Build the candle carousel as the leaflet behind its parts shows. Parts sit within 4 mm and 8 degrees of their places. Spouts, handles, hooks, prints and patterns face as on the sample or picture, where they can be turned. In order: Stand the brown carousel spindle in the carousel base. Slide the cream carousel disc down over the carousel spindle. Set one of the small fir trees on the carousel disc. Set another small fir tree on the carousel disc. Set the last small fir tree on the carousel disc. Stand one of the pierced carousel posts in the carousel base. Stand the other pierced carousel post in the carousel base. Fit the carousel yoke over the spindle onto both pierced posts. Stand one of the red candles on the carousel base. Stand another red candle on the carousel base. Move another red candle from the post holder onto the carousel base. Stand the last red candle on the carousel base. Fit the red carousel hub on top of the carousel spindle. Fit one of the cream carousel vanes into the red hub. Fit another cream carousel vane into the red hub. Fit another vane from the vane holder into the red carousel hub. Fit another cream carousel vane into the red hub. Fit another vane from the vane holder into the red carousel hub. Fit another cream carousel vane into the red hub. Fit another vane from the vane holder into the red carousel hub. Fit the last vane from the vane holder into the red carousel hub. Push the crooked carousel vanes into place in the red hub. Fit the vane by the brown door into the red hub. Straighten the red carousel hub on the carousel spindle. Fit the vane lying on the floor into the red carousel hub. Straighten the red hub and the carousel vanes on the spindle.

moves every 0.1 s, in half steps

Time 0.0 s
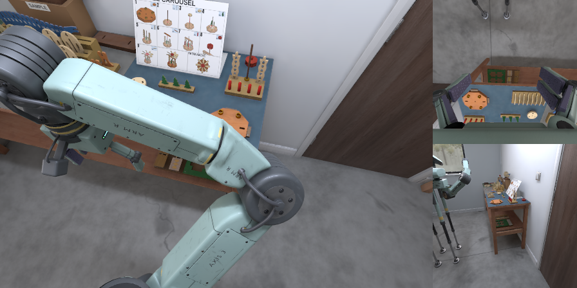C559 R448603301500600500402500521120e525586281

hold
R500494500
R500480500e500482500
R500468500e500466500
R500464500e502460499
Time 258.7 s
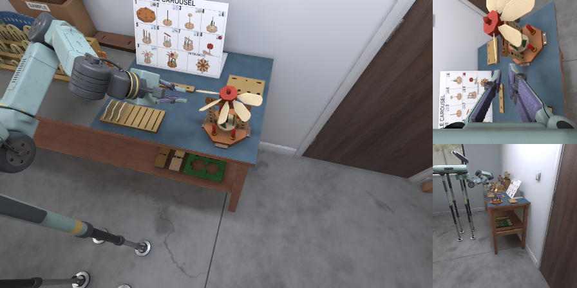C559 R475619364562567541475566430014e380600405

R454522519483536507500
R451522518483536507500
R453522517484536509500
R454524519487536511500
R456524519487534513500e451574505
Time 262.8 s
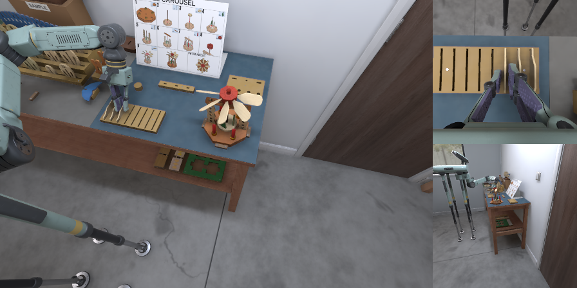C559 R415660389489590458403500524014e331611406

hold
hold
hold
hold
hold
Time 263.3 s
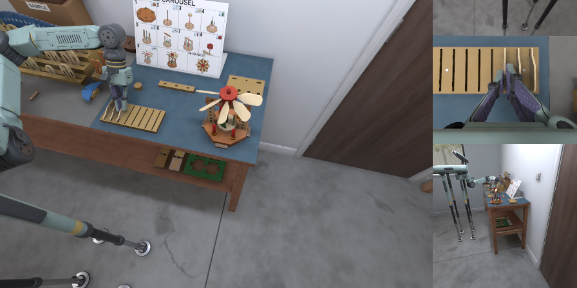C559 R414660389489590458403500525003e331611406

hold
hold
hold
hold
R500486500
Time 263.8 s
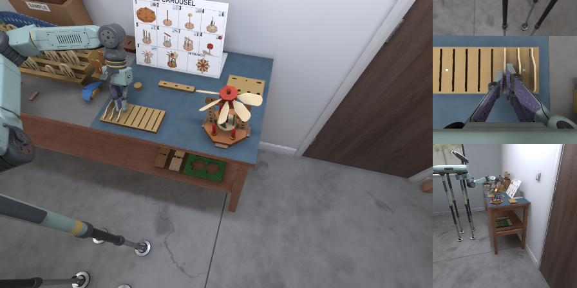C559 R414660389489590458403500525003e332611406

R504472501
R521456501499498498500
R545448502499496496500
R566450502498488488500
R578460502497480478500
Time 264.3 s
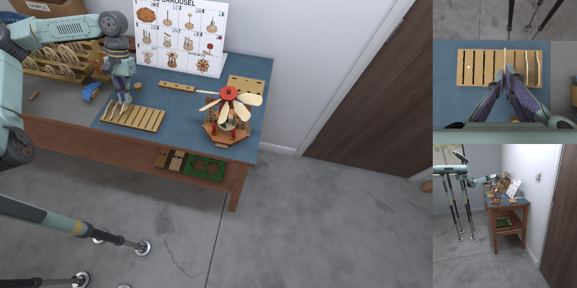C559 R423650389494590457402504521003e337607407

R583464503497474472500
R583464505497472472500e507502502
R581466503499472471500e504498501
R581466503501472470500
R579466504503472470500
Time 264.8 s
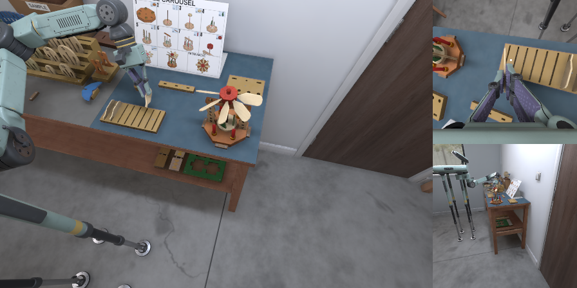C559 R444640390526587458404528498003e340607407

R581466503503472470500
R581466503505472471500
R581466503507472470500
R581466503510474472500
R581466503510472472500
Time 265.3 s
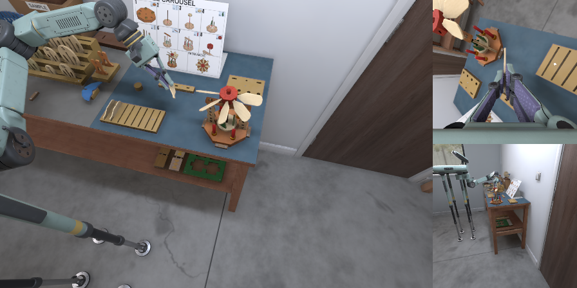C559 R465631391556578472417551478003e344605408

R581466503510472472500e517464493
R578468502512472473500
R578466502513474475500
R582466501513474475500e542470495
R579470489511482482500e558492502
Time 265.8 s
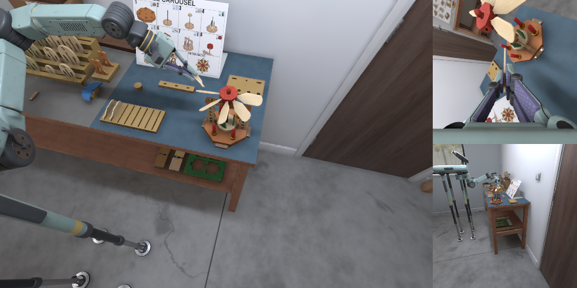C559 R486622392576565495437570467003e351595406

R572478477507490489500e567508506
R548488474e551504502
R525496479501498497500e527500500
R510500486e513500500
R504502492e506500500
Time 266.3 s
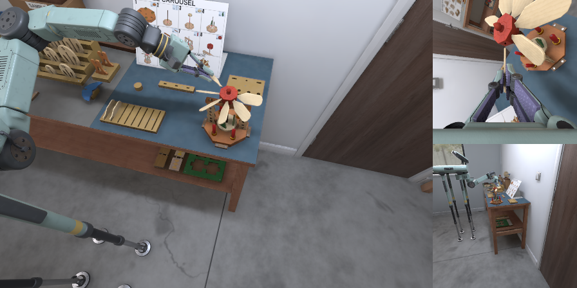C559 R498619386579561501443575466003e362596406

R501500497
hold
R500500500
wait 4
R501502497
R505502496
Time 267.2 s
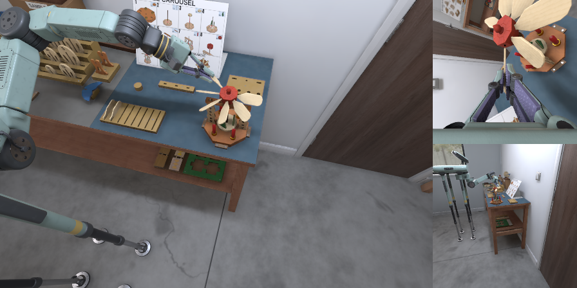C559 R498619386579561501442574466003e363595406

R506502494
R504500492
R504500492
R504500492
hold
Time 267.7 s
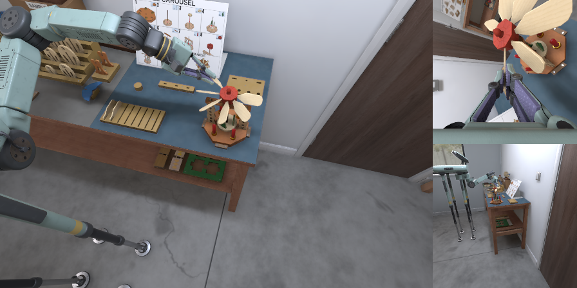C559 R499620384579561501442575466003e364595406

R501500497
hold
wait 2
R504500494503502501500
R510498491503506503500
R511498488505506503500
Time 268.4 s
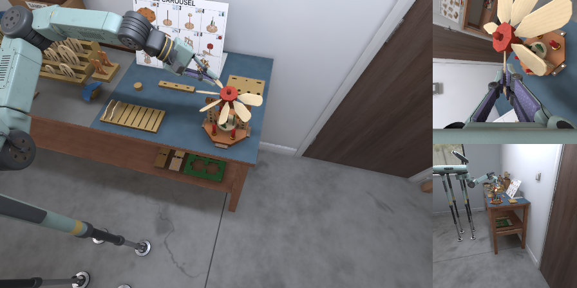C559 R501619382578563500440574469003e366594406

R510498491504506501500
R506500492
R504500494
hold
hold
hold
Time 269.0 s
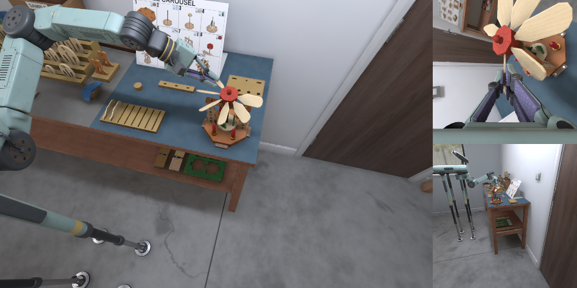C559 R502619381578562499440575471003e368594405

R497500499500496500500e501504502
R495500497500492500510e501504502
R494500496500488500508e500502500
R491502492497484499500e502500499
R490502489497476499500e506502500
